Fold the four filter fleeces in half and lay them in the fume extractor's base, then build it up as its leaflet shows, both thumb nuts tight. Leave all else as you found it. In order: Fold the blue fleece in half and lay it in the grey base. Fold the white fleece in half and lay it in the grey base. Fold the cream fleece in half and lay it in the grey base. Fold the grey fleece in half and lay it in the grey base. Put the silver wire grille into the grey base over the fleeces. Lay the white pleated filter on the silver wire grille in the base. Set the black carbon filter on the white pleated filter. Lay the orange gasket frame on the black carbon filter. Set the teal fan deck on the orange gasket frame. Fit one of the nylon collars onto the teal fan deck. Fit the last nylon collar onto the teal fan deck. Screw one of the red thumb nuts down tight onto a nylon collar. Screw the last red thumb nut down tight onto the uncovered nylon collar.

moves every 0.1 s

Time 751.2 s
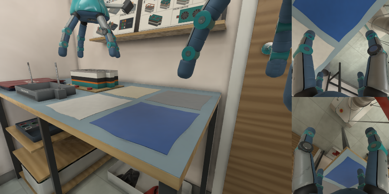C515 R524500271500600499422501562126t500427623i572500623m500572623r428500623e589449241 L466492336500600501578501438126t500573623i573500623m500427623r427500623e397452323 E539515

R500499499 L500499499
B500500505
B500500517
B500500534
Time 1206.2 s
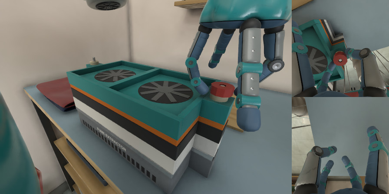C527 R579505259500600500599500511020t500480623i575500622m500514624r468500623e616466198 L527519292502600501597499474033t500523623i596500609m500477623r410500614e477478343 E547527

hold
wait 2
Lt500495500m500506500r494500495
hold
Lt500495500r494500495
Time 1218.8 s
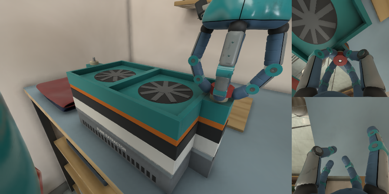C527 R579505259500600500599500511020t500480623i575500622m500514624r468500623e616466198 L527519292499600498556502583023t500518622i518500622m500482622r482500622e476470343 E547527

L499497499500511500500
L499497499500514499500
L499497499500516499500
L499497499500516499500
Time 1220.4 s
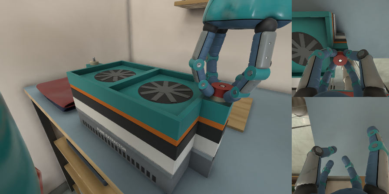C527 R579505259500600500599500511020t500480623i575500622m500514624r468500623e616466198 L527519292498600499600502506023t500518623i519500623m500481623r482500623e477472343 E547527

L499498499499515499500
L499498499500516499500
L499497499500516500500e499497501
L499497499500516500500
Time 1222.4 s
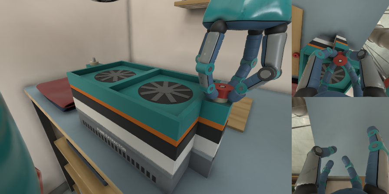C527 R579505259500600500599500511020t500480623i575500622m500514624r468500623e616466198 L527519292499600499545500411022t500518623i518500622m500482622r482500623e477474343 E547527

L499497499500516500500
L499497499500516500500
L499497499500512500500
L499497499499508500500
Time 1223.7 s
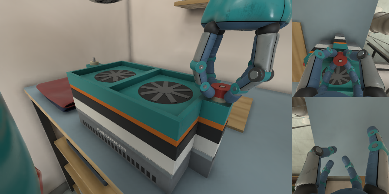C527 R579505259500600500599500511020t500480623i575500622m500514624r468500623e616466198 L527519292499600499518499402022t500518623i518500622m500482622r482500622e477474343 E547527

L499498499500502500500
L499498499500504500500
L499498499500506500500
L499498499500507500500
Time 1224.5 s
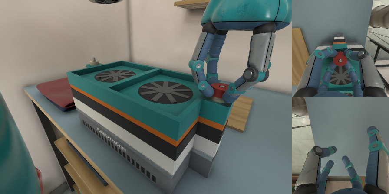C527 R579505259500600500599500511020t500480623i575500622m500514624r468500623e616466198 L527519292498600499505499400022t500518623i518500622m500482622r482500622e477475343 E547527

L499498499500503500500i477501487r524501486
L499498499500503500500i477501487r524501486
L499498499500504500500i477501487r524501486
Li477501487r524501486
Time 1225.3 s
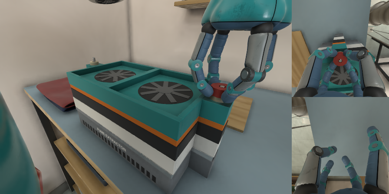C527 R579505259500600500599500511020t500480623i575500622m500514624r468500623e616466198 L527519292498600499499499400022t500518623i518500622m500482622r482500622e477475343 E547527

L499498499500503500500i477501487r524501486
L499498499500504500500i477501487r524501486
Li477501487r524501486
L499498499499503500500i477501487r524501486
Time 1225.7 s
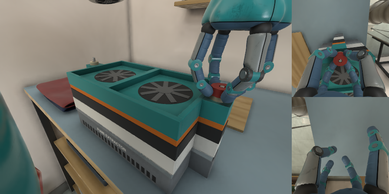C527 R579505259500600500599500511020t500480623i575500622m500514624r468500623e616466198 L527519292498600499496499400022t500518623i518500622m500482622r482500622e477475343 E547527

L499498499499504500500i477501487r524501486
Li477501487r524501486
L499498499500503500500i477501487r523501486
L499498499500504500500i477501487r524501486
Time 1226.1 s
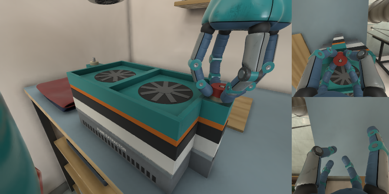C527 R579505259500600500599500511020t500480623i575500622m500514624r468500623e616466198 L527519292498600499493499400022t500518623i518500622m500482622r482500622e477475343 E547527

L499498499500504500500i478501487r524501486
L499498499500503500500i478501487r524501486
L499498499500503500500i478501487r523501486
L499498499500504500500i478502487r524501486
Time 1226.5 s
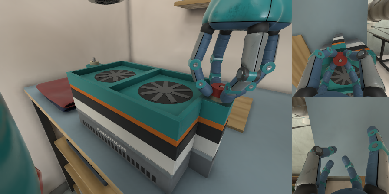C527 R579505259500600500599500511020t500480623i575500622m500514624r468500623e616466198 L527519292498600499490499401022t500517623i518500622m500482622r482500622e477475343 E547527

L499498499500504500500i478502488r524501486
L499498499500504500500i478502488r524502486
Li478502488r524502486
L499498499500503500500i478502488r524502486
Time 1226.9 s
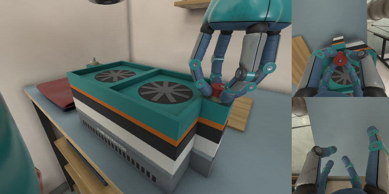C527 R579505259500600500599500511020t500480623i575500622m500514624r468500623e616466198 L527519292498600499486499401022t500517623i518500622m500482622r482500622e477475343 E547527

L499499499500500500500i478502488r524502486
Li478502488r524502486
Li478502488r524502486
Li478502488r524502486
Li478502488r524502486
Li478502488r524502486
L499498499500502500500i478502488r524502486
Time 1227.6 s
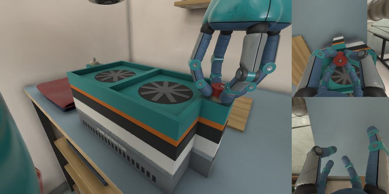C527 R579505259500600500599500511020t500480623i575500622m500514624r468500623e616466198 L527520292498600499488499401022t500517623i518500622m500482622r482500622e477475343 E547527

L499498499500504500500i478502488r524502486
L499499499500506500500t500482490i478502488r524502486
L499499499500507500500i478502488r524502486
L499498499500508500500i478502488r524502486
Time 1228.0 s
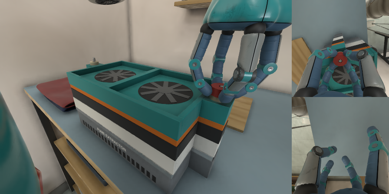C527 R579505259500600500599500511020t500480623i575500622m500514624r468500623e616466198 L527520292498600500481499402022t500517623i518500622m500482622r482500622e477475343 E547527

L499498499500508500500i478502488r524502486
L499498499500507500500i478502488r524502486
L499499499500505500500i478502488r524502486
L499499499499504500500i478502488r524502486
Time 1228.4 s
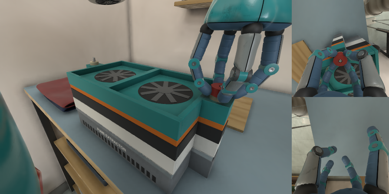C527 R579505259500600500599500511020t500480623i575500622m500514624r468500623e616466198 L527520292498600500474499403022t500517623i518500622m500482622r482500622e477475343 E547527

L499498499499504500500i478502488r524502486
L499498499500504500500i478502488r524502486
L499498499500504500500i478502488r523502486
L499498499500504500500i478502488m500522488r524502486
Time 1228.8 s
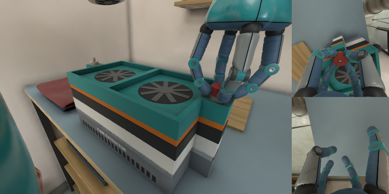C527 R579505259500600500599500511020t500480623i575500622m500514624r468500623e616466198 L527519292498600499471499404022t500517623i518500622m500482622r482500622e477475343 E547527

L499499499500504500500i478502488r524502486
L499499499500504500500i478502488r524502486
L499498499500504500500i478502488r524502486
L499498499500504500500i478502488r524502486
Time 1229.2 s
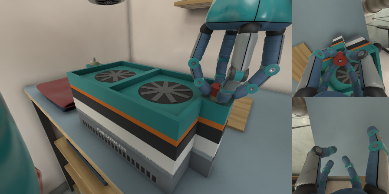C527 R579505259500600500599500511020t500480623i575500622m500514624r468500623e616466198 L527519292498600499468499405022t500517623i518500622m500482622r482500622e477475343 E547527

L499498499500504500500i478502488r523502486
L499498499500504500500i478502488r523502486
L499499499500504500500i478502488r523502486
L499499499500504500500i478502488r523502486
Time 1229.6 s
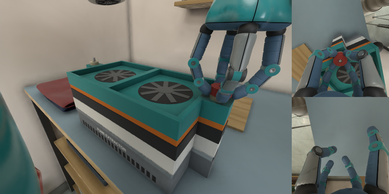C527 R579505259500600500599500511020t500480623i575500622m500514624r468500623e616466198 L527520292498600500465499406022t500517623i518500622m500482622r483500622e477475343 E547527

L499498499500504500500i478502488r523502486
L499499499500500500500i478502488r523502486
Li478502488r523502486
Li478502488r523502486
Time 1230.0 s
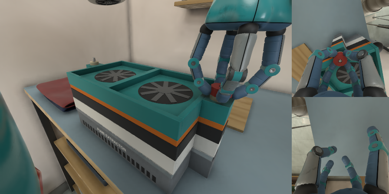C527 R579505259500600500599500511020t500480623i575500622m500514624r468500623e616466198 L527520292498600500466499406022t500517623i518500622m500482622r483500622e477475343 E547527

Li478502488r523502486
Li478502488r523502486
Lt500483490i479502488r522502486
Lt500492496i489501496m500511496r511501495
L499498499t500501500i500500501m500500501r500500501
Lt500502500i501500500m500499500r498500500
Lt500503500i502500500m500497500r497500500
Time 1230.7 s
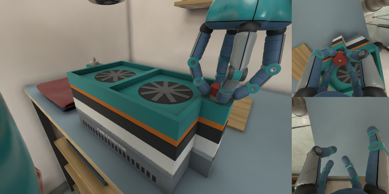C527 R579505259500600500599500511020t500480623i575500622m500514624r468500623e616466198 L527519292498600500466499406025t500519623i520500623m500480623r481500623e477475343 E547527

Lt500503500i503500499m500497499r497500499
Lt500509500i509500500m500491500r491500500
Lt500510500i511500500m500490500r490500500
Li508500500m500492500
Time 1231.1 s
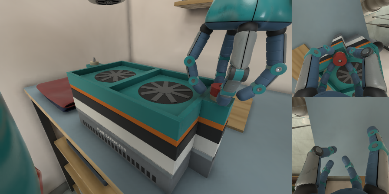C527 R579505259500600500599500511020t500480623i575500622m500514624r468500623e616466198 L527519292498600500465499406043t500528623i528500623m500472623r473500623e477475343 E547527

L500499500i504500500m500496500
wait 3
L499498499
hold
L499496499
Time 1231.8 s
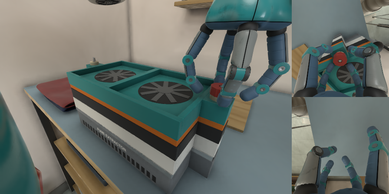C527 R579505259500600500599500511020t500480623i575500622m500514624r468500623e616466198 L527519292498600500465499406047t500530623i530500623m500470623r470500623e477475343 E547527

L499494500
L500490500
L500487500
L500489500
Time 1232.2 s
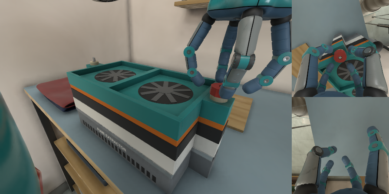C527 R579505259500600500599500511020t500480623i575500622m500514624r468500623e616466198 L527516292498600500465499406047t500530623i530500623m500470623r470500623e477473343 E547527

L499494500
hold
hold
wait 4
L500500499
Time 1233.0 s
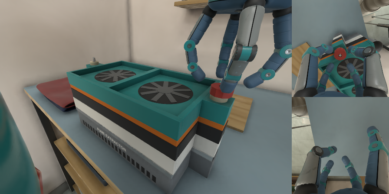C527 R579505259500600500599500511020t500480623i575500622m500514624r468500623e616466198 L527515292498600500465499406047t500530623i530500623m500470623r470500623e477472343 E547527

hold
hold
L499498501
L499495507500498500500
L498493516500496500500
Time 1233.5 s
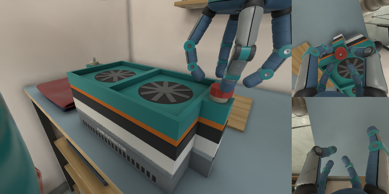C527 R579505259500600500599500511020t500480623i575500622m500514624r468500623e616466198 L527515293498600500465499406047t500530623i530500623m500470623r470500623e476472343 E547527

L498494525500495500500
L498496532500493499500
L498497535501492499500
L498498536501492500500
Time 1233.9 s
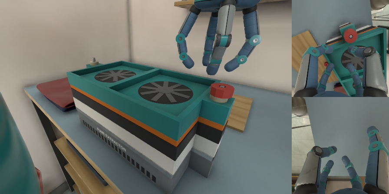C527 R579505259500600500599500511020t500480623i575500622m500514624r468500623e616466198 L527513307499600499475499403047t500530623i530500623m500470623r470500623e468471346 E547527

L498498536500492500500
L498499536500492500500
L498501536501493500500
L499503536501493499500
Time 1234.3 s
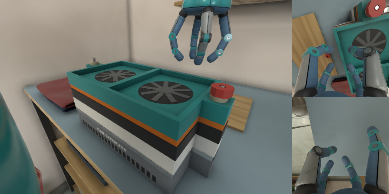C527 R579505259500600500599500511020t500480623i575500622m500514624r468500623e616466198 L526513322499600499487499401047t500530623i530500623m500470623r470500623e460471347 E547527

L499505537501493499500
L498507537501493500500
L498509536500493500500
L499509535500494499500
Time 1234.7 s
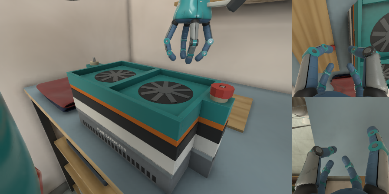C527 R579505259500600500599500511020t500480623i575500622m500514624r468500623e616466198 L526516339499600500497499400047t500530623i530500623m500470623r470500623e455472348 E547527

L498514531501495500500
L498519525501495500500
L498525517
L498531511500498500500
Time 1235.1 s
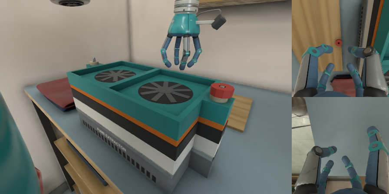C527 R579505259500600500599500511020t500480623i575500622m500514624r468500623e616466198 L525525350500600500504500400047t500530623i530500623m500470623r470500623e453476348 E547527

L498533507
L499533505500499499500
L499532503
L499530501501499500500
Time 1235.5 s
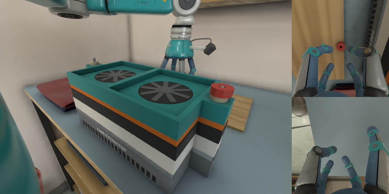C527 R579505259500600500599500511020t500480623i575500622m500514624r468500623e616466198 L525540353500600499505499400047t500530623i530500623m500470623r470500623e453483348 E547527

L499526500
L499523499
L499516499
L499509499
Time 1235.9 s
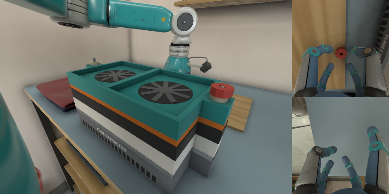C527 R579505259500600500599500511020t500480623i575500622m500514624r468500623e616466198 L524550353499600500506500400047t500530623i530500623m500470623r470500623e453488347 E547527

L500503499
hold
hold
hold
L499499500
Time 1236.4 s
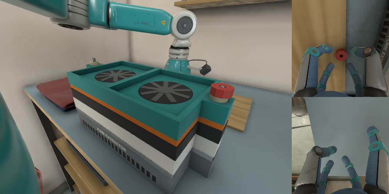C527 R579505259500600500599500511020t500480623i575500622m500514624r468500623e616466198 L525552353500600500506500400047t500530623i530500623m500470623r470500623e453489347 E547527

L498501500
L498504500
L498505499
L498504499
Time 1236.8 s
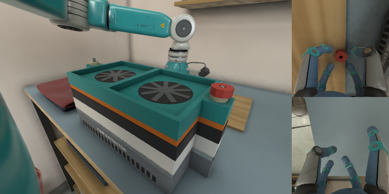C527 R579505259500600500599500511020t500480623i575500622m500514624r468500623e616466198 L524554353500600500506500400047t500530623i530500623m500470623r470500623e453489347 E547527

L499503499
L499502499
L499502499
hold
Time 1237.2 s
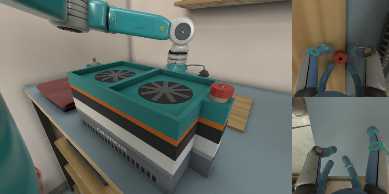C527 R579505259500600500599500511020t500480623i575500622m500514624r468500623e616466198 L524555353500600500506500400047t500530623i530500623m500470623r470500623e453490346 E547527

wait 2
Lt500496500i496500500m500504500r504500500
hold
Lt500496500
Lt500496500i496500500m500504500r504500500
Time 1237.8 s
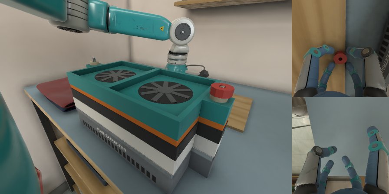C527 R579505259500600500599500511020t500480623i575500622m500514624r468500623e616466198 L524555353500600500506500400040t500526623i527500623m500473623r473500623e453490346 E547527

Lt500496500i496500500m500504500r504500500
Lt500496500i496500500m500504500
Lt500496500i496500500m500504500r504500500
Lt500496500i496500500m500504500r504500500
Lt500496500i496500500m500504500
Lt500496500i496500500m500504500r504500500
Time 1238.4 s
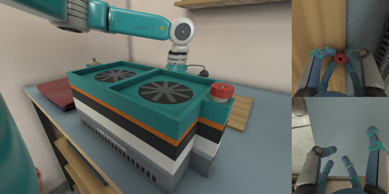C527 R579505259500600500599500511020t500480623i575500622m500514624r468500623e616466198 L524555353500600500506500400028t500520623i521500623m500479623r478500623e453490346 E547527

Lt500496500i496500500m500504500r504500500
Lt500501500i498500500m500499500r504500500
Lt500498499i497500499m500504499r503500499
Lt500493497i490500496m500510496r509500496
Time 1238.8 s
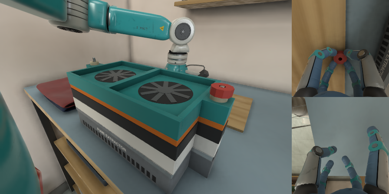C527 R579505259500600500599500511020t500480623i575500622m500514624r468500623e616466198 L524555353500600500506500400026t500519623i519500623m500480623r481500623e453490346 E547527

Lt500488494i485500492m500516492r514500492
Lt500488494i484500492m500517492r515500492
Lm500516492
hold
hold
Lt500490495
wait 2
L500496500
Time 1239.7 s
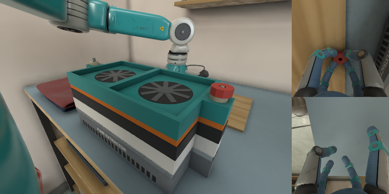C527 R579505259500600500599500511020t500480623i575500622m500514624r468500623e616466198 L524555353500600500506500400022t500517623i518500623m500481623r482500622e453490346 E547527

L500493500
L500488500
L499484499
L498479499
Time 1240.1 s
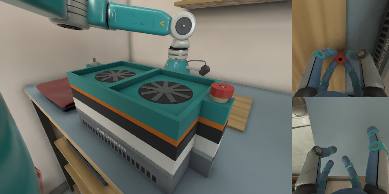C527 R579505259500600500599500511020t500480623i575500622m500514624r468500623e616466198 L524551353500600500506500400022t500517623i518500623m500481623r482500622e453488347 E547527

L497474501
L496469503
L493467504
L489466505
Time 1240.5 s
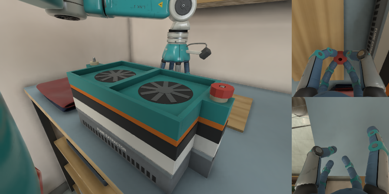C527 R579505259500600500599500511020t500480623i575500622m500514624r468500623e616466198 L522539354500600500506500400022t500517623i518500623m500481623r482500622e450482348 E547527

L488465506
L488465507
L487465507
L483468505
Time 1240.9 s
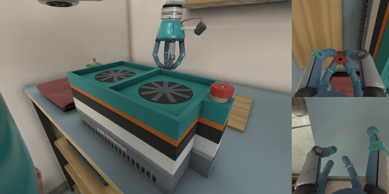C527 R579505259500600500599500511020t500480623i575500622m500514624r468500623e616466198 L517525357500600500506500400022t500517623i518500623m500481623r482500622e445475348 E547527

L479472502
L474477498
L470482494499499500500
L467484493
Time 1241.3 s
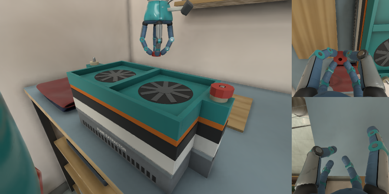C527 R579505259500600500599500511020t500480623i575500622m500514624r468500623e616466198 L506515356500600500506500400022t500517623i518500623m500481623r482500622e435469347 E547527

L466486493
L466488493
L467492492500500500500
L468495493
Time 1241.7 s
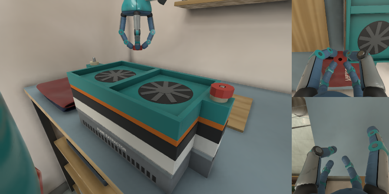C527 R579505259500600500599500511020t500480623i575500622m500514624r468500623e616466198 L492511353500600500507500400022t500517623i518500623m500481623r482500622e421463343 E547527

L468498493
L468498492
L467498492
L468499492
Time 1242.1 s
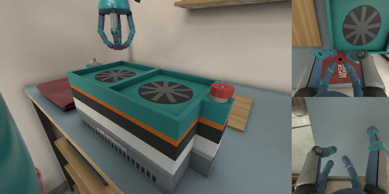C527 R579505259500600500599500511020t500480623i575500622m500514624r468500623e616466198 L478510350500600500507500400022t500517622i518500623m500481623r482500622e408456335 E547527

L469499493
L473500493
L478501494
L484502495
